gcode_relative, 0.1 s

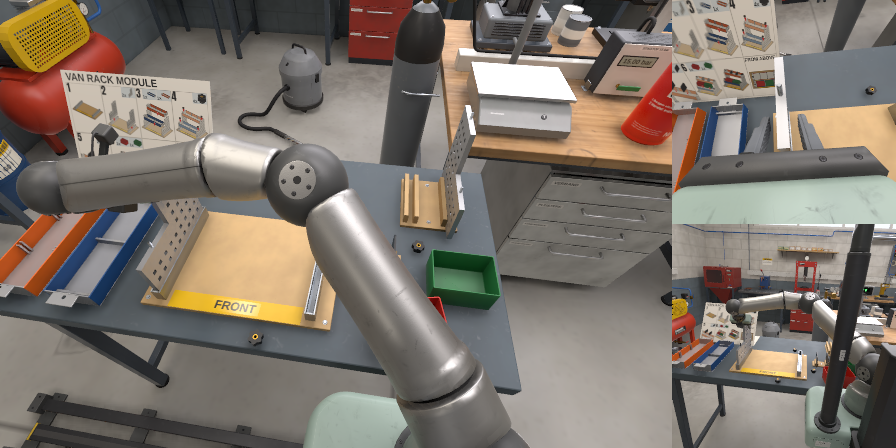R 435 595 202, 73 0 -69, 0 -100 0, 39. Base. Camera 7 161 681, 62 9 -78, 14 -99 0

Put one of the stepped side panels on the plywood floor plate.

G91 G1 X0.0 Y0.0 Z0.0 A0.0 B0.0 C0.0 S51.0
